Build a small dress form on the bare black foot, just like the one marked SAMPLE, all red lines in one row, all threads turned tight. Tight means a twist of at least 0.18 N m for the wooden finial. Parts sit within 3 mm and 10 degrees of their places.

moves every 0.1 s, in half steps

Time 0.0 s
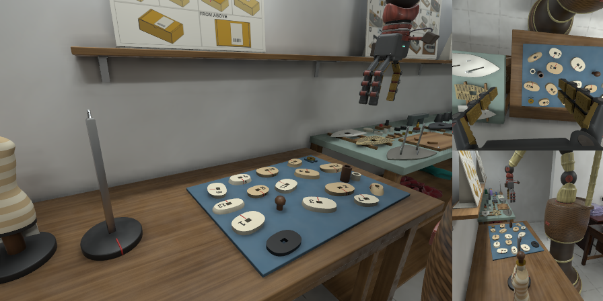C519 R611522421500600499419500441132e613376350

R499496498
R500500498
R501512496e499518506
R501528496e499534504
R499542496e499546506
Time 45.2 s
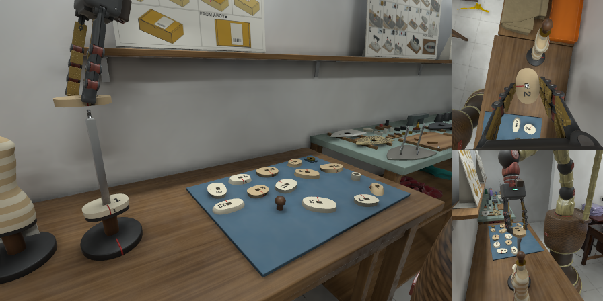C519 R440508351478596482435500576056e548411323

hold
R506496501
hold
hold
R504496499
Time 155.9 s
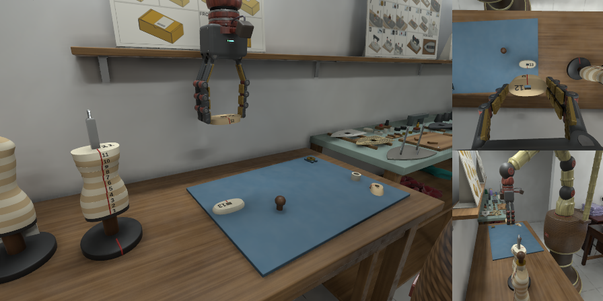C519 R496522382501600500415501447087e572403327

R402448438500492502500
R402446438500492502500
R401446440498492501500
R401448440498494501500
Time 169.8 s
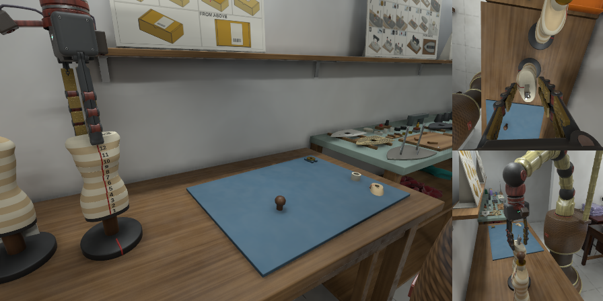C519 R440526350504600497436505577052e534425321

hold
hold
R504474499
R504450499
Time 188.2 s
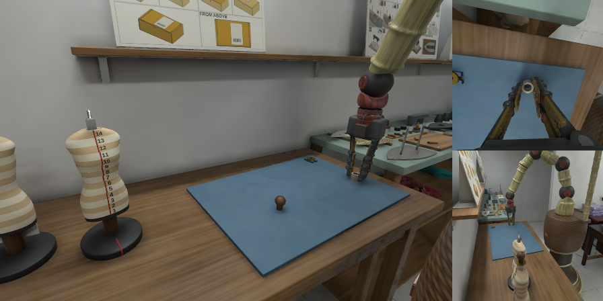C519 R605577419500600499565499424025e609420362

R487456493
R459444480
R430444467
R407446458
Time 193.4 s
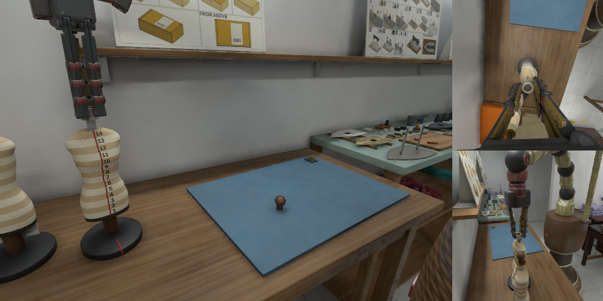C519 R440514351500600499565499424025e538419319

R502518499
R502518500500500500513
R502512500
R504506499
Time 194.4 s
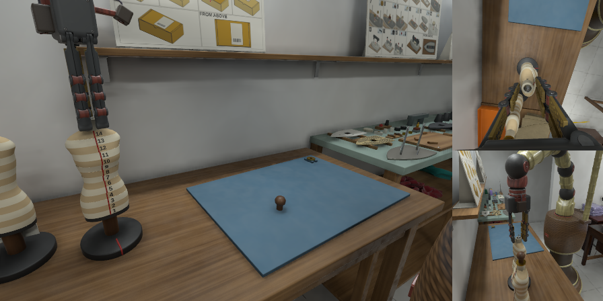C519 R440519350500600499565499424038e537421320

hold
hold
hold
R504494499
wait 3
R504474501
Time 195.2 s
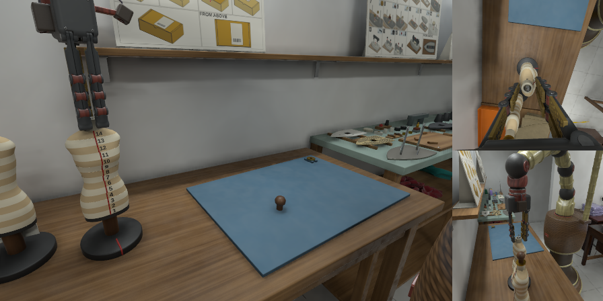C519 R440519350500600499565499424038e537420319

R506454501
R517446508500504502500
R534460520500510502511
R562482543500520502500
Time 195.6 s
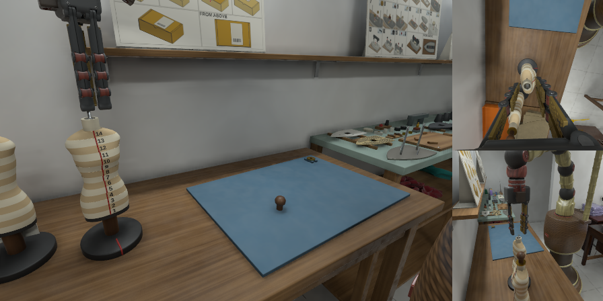C519 R443510352499600499562500422038e542416320

R586508563498528501500
R598524572498532501500
R602530575500534502500
R602532573500534502500
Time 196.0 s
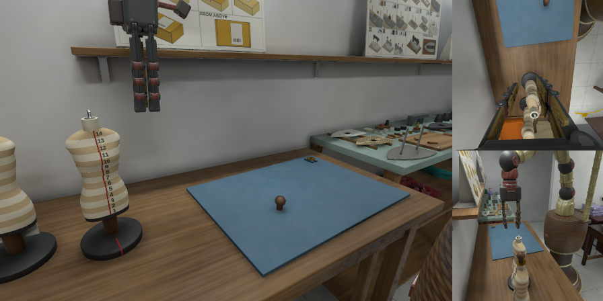C519 R463515367497600498543500410048e554409324

R602534575500534502500
R601536577500534502500
R603538577500536502500
R601536577502536500500
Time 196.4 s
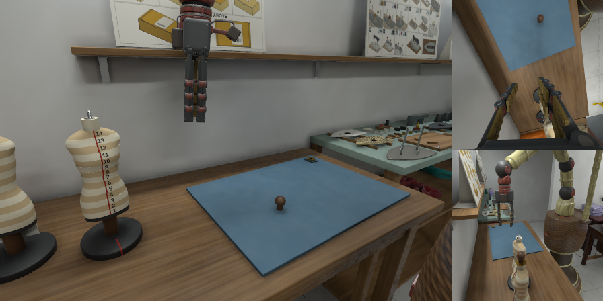C519 R484523383494600498518499402049e565406330

R601536577502534500500
R602538575502534500500
R602538575501534502500
R602540575502534500500
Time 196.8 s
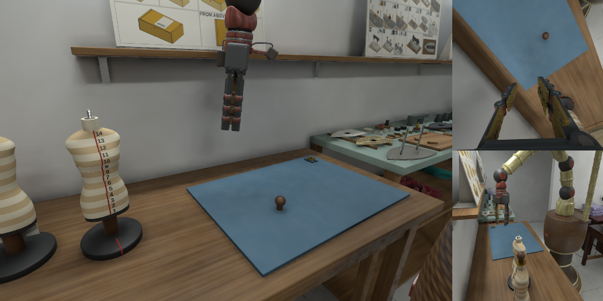C519 R506532400492600500492500400049e574406336

R599540577502536500500
R599540577502536500500
R601538577502534500500
R601538577502534500500
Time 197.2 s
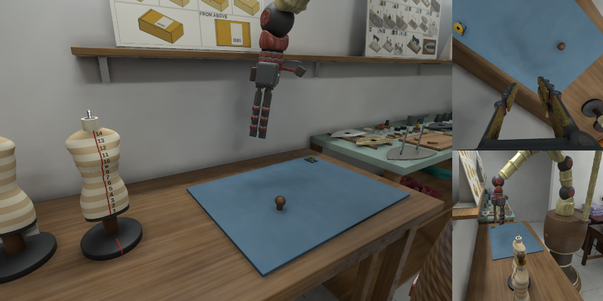C519 R528541416492600502466499406049e581408344

R601540577502534500500
R601542577504534501500
R599540578504534501500
R599540577504534501500
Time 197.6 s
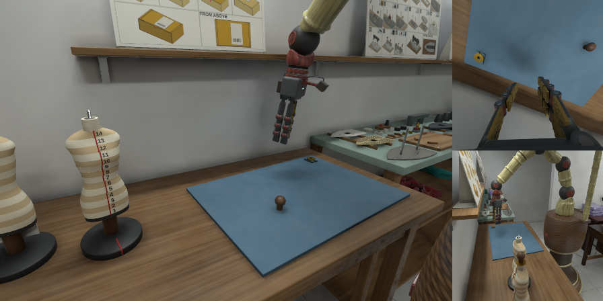C519 R549551433491599505443499418049e588413355

R599540577504536501500
R597542576504536501500
R596542574504534499500
R585538565504528499500
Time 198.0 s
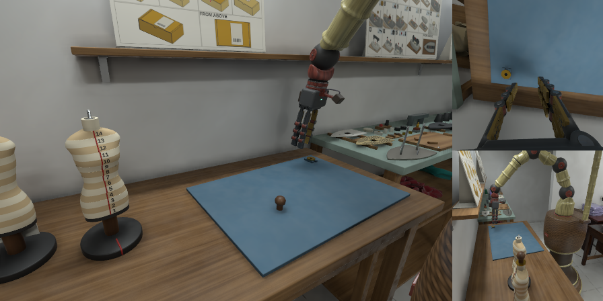C519 R570561449492599509424500435049e596421366

R570532553504524499500
R547526536504518499500
R526520520504510499500
R510510509
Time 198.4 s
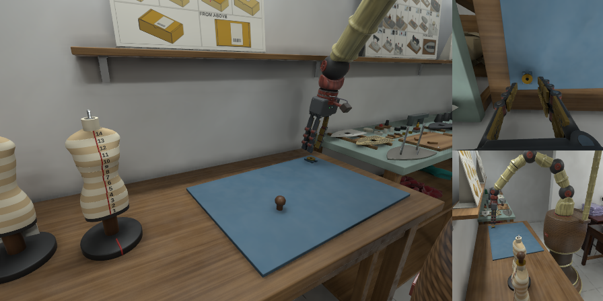C519 R582567457493599512416500446049e600426373

hold
hold
hold
R499496498
hold
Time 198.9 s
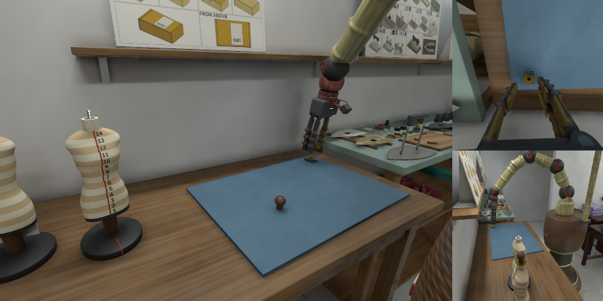C519 R582568458493599512416501446049e600427373

R495496497
hold
hold
hold
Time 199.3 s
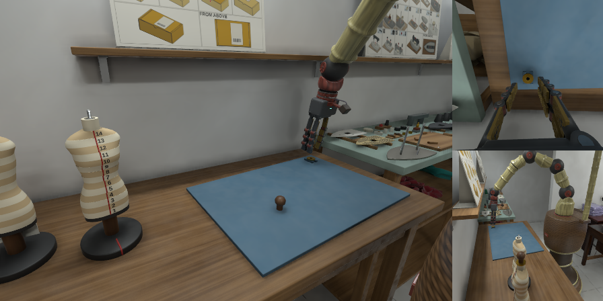C519 R582568458493599512416501446049e600427373

R499510496495502497500
R499524496489502493500
R499532498487500493500
R498528500487500493477
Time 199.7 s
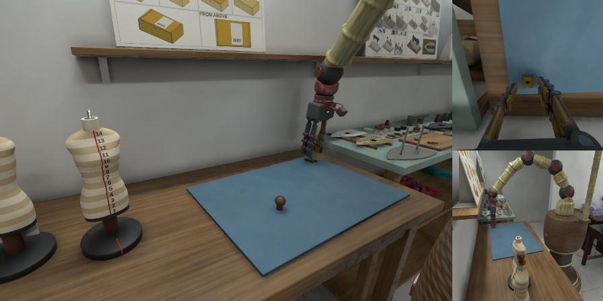C519 R582573458497600506415501447049e598431377

R499522498491500496500
R499514496495500497500
R500504498497500497500
hold
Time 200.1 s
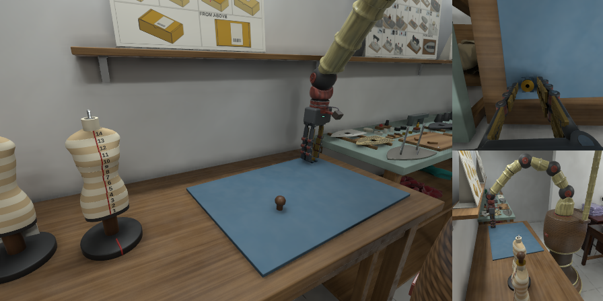C519 R581577458500600500415500447042e597436381

hold
hold
hold
R501480496507500504500
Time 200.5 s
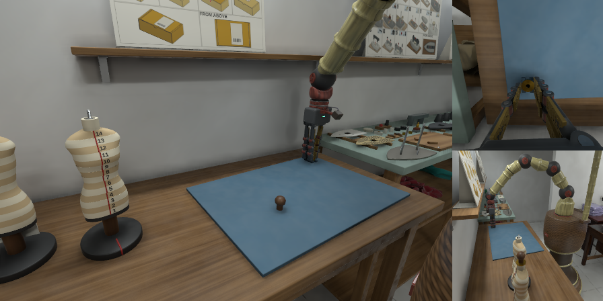C519 R581577458500600500415500447029e597436381

R501462494515500508500
R500448492516500510500
R493448486514500509500
R468452472
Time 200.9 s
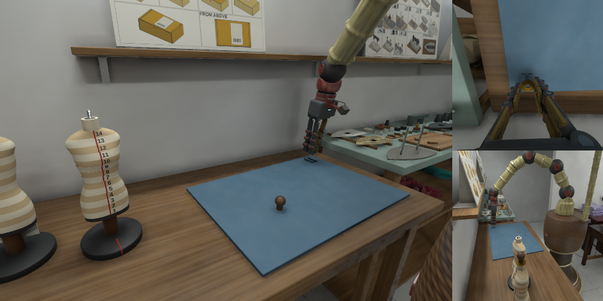C519 R581568456494599511415501447029e599427373

R442456451
R421454434499498498500
R412450426496498499500
R409448421496498499500
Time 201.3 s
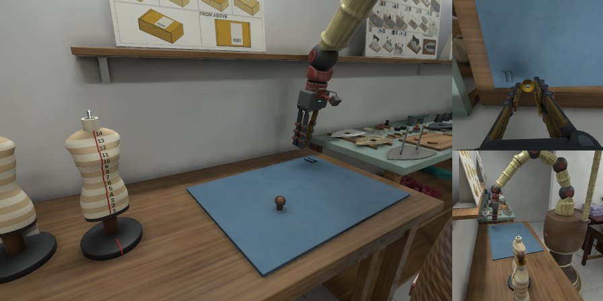C519 R565559444494599511416501446029e593418362

R409450421
R409450423496500499500
R409450423
R409448423496500501500
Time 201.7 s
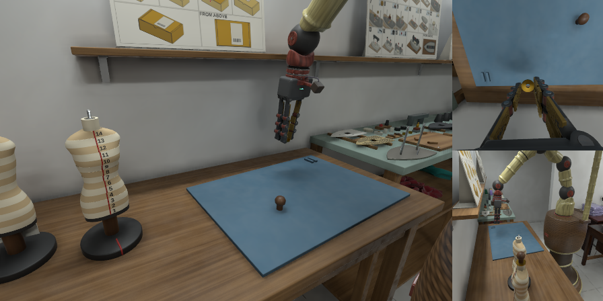C519 R548550430496599510416502446029e585410350

R409450423496498501500
R409448423
R409450423496500499500
R409450423
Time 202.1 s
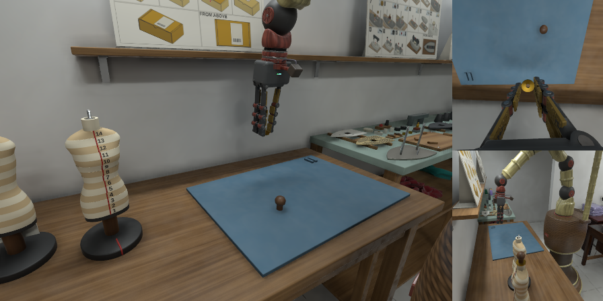C519 R526538412496600509416502445029e580406339

R411450424496498501500
R411450424496498501500
R411450426
R409452425496500501500
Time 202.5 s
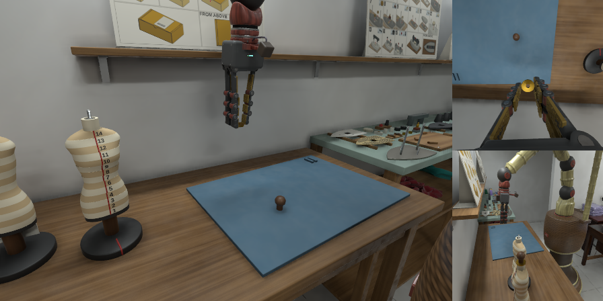C519 R508529398497600508417502445029e574403330

R409452425496500501500
R411450426496500499500
R411450426496498499500
R411450426
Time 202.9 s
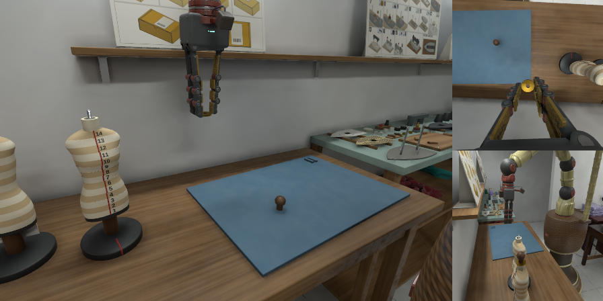C519 R486518380498600506417502444029e567403325

R411450424
R409452423496500501500
R409456425
R404468428496500499500
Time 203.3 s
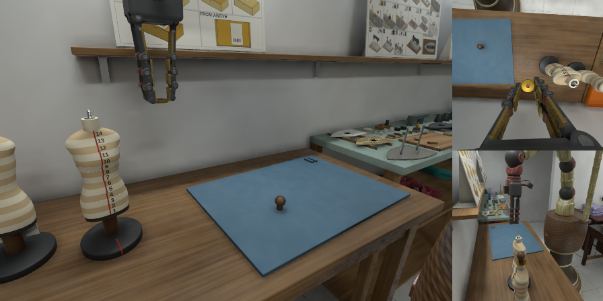C519 R465509364499600504417501444029e558405320

R401478432496502499500
R409492440496504501500
R423502451496504501500
R446508467
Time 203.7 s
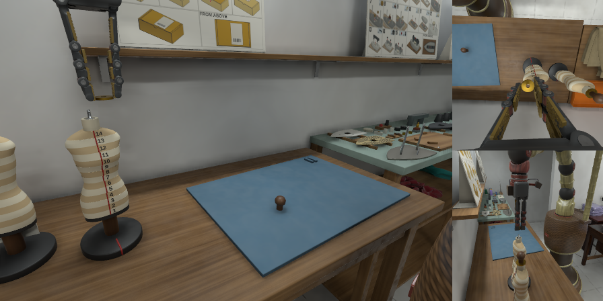C519 R445507351500600502416501446029e544414318

R469510483
R489504493
R500498498500502502500
hold
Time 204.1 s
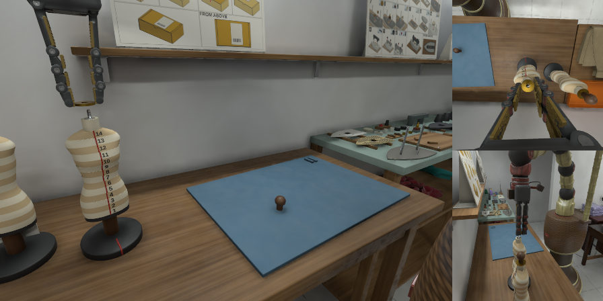C519 R440509349499600501415500447029e540417317

hold
hold
hold
R504496501
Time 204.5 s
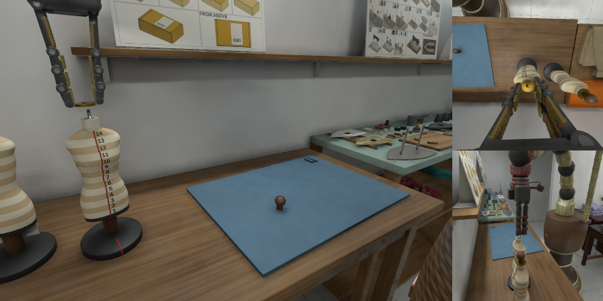C519 R440509349500600501415500447029e540417317

R508496502
hold
hold
hold
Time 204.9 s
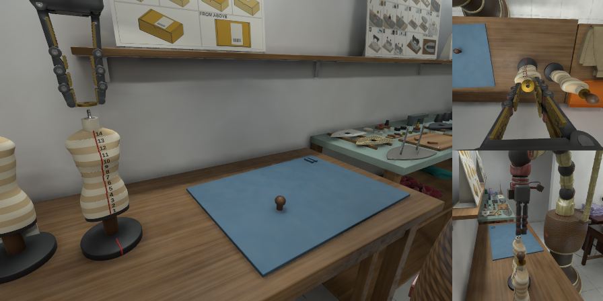C519 R441509349499600501415500447029e540416318

R501502504
R500508508
R503514507
R503516503502500500513
